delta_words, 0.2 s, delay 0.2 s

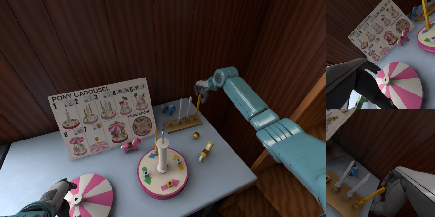R 186 475 616, -2 100 6, -32 -7 95, 14, tips 17 26 106, 17 67 108, 6 44 74. L -273 516 145, 0 100 0, 37 0 -93, 96, tips 15 12 123, 21 -106 124, 4 -106 125. Base. Head -22 41. Camera 638, 0 66 75, 100 0 0

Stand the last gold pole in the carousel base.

R right 0 close 8t500505500i501492499m500500500 L right 0 B500500500
